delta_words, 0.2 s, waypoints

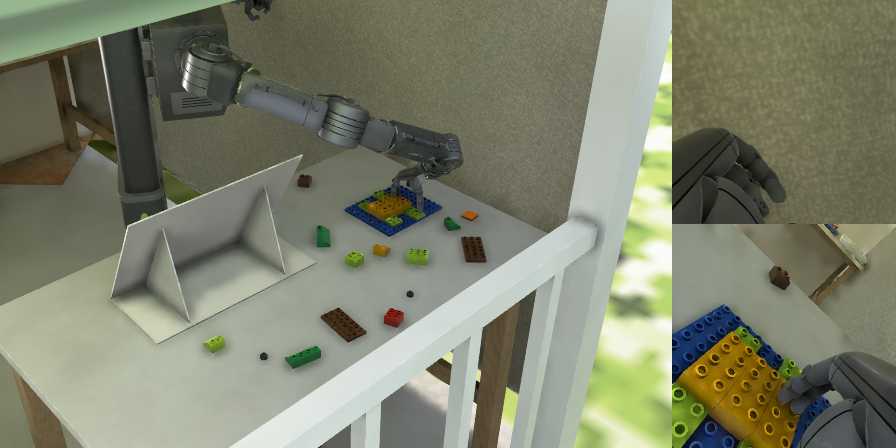R 177 1038 1704, -2 100 4, -67 -4 74, 69, tips 13 -2 104, 19 80 106, 5 79 104, -8 34 55, -18 33 50. L -228 804 2403, 27 94 22, -74 34 -58, 9, tips 14 -24 91, 14 -55 92, 5 -37 62, -8 -34 56, -18 -33 50. Base. Camera 1077, 0 55 84, 100 0 0

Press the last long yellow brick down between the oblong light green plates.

R down 2 tipnear 1 tipright 1 open 1t500500500i500500500m499502503r500500500l500500500 L right 17 down 10 near 19 cw 2 close 1i500501500m500500499r500500499l500500500 B500500500
